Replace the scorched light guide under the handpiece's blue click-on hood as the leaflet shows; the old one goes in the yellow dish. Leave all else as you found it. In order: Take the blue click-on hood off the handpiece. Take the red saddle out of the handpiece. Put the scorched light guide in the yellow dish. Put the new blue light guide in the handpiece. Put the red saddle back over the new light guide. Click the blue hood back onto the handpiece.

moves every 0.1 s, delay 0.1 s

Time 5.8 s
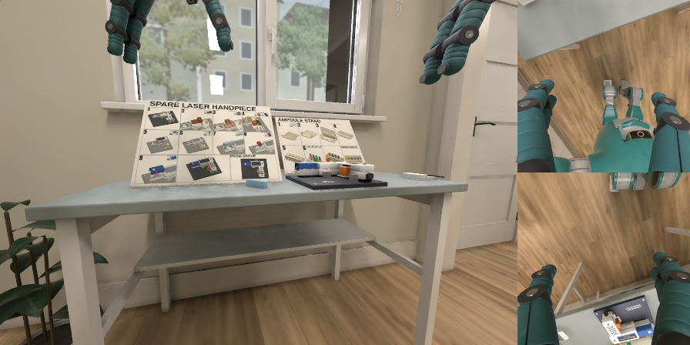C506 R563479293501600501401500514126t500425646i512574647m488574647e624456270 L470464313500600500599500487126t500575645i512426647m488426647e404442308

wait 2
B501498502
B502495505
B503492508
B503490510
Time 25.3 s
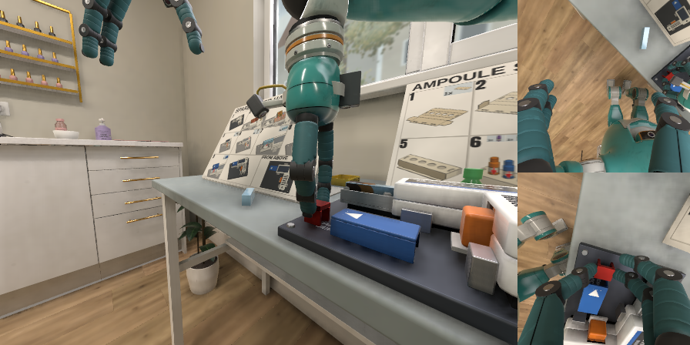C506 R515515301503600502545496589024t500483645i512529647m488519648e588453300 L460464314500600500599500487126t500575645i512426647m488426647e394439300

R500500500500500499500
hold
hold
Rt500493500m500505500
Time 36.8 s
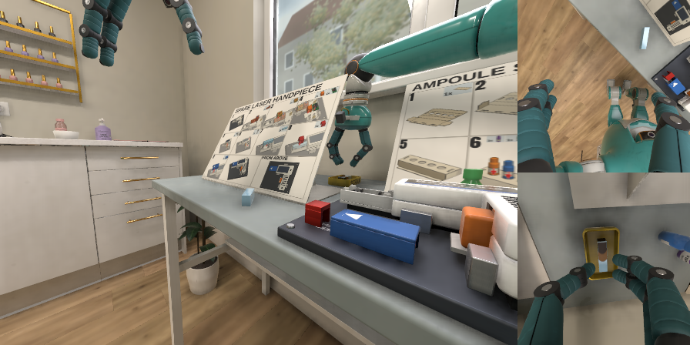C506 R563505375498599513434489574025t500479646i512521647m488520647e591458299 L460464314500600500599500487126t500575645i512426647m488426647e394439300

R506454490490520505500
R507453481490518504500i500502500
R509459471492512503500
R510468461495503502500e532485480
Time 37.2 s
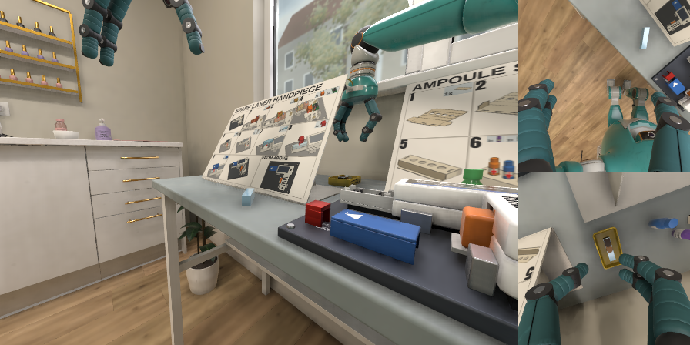C506 R565487370493600501456496590041t500470646i512528647m488529647e586450300 L460464314500600500599500487126t500575645i512426647m488426647e394439300

R509478453498496502500e545489473
R505488448500490501500
R499495446501485500500
R491501446502481500500
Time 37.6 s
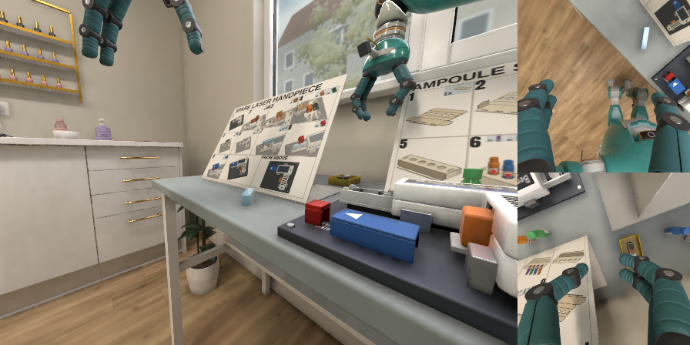C506 R569476351491600498454498589042t500470646i512529647m488529647e602445289 L460464314500600500599500487126t500575645i512426647m488426647e394439300

R484506449502479500500
R475510455502478499500e516501484
R466513461502477499500e506499493
R458515469502477499500
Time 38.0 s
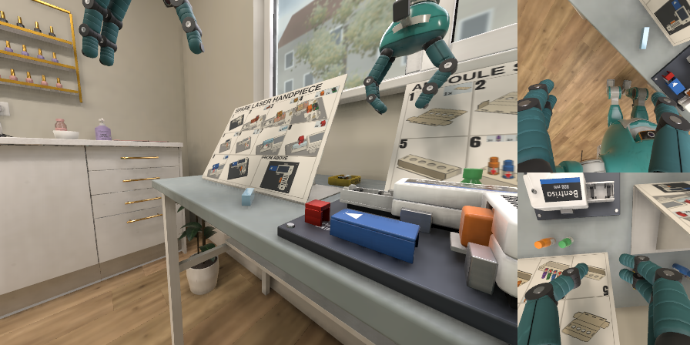C506 R562478330493600500430495571042t500470646i512529647m488529647e614446279 L460464314500600500599500487126t500575645i512426647m488426647e394439300

R453518478502478499500
R451520488501481499500
R450521496500483499500
R450522501500485499500
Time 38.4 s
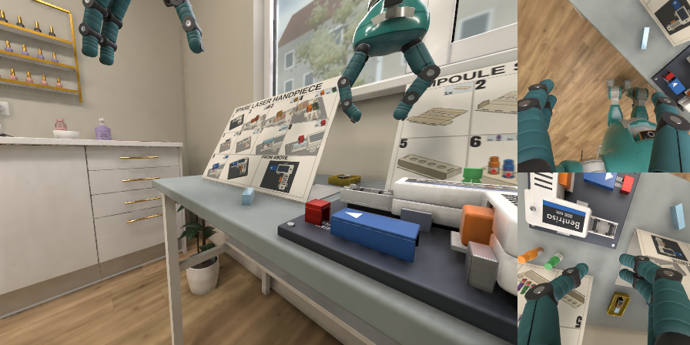C506 R543485320495600502411495546042t500470646i512529647m488529647e609447285 L460464314500600500599500487126t500575645i512426647m488426647e394439300

R451522506500487500500e462505527
R452523510500488500500
R453523513501489500500
R454524515501490501500
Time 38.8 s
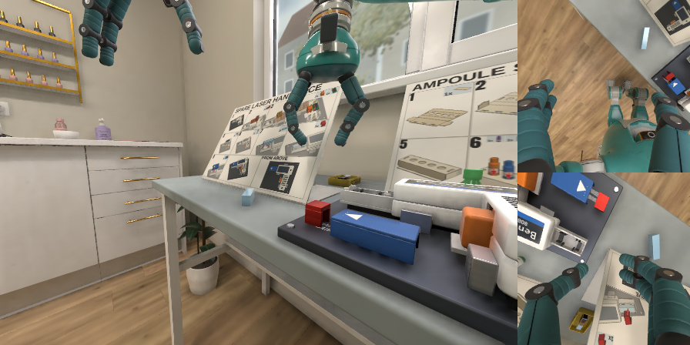C506 R522495322497600500404497527042t500470646i512529647m488529647e593450297 L460464314500600500599500487126t500575645i512426647m488426647e394439300

R455523516500491501500
R458522515500492500500
R463520514501493500500e464507509
R472515511501494501500
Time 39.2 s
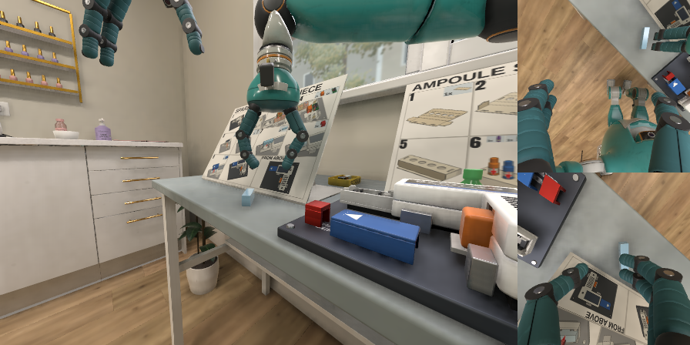C506 R505504328497600499401497514042t500470646i512529647m488529647e574456305 L460464314500600500599500487126t500575645i512426647m488426647e394439300

R482509507501496501500
R491504503
hold
R500500500
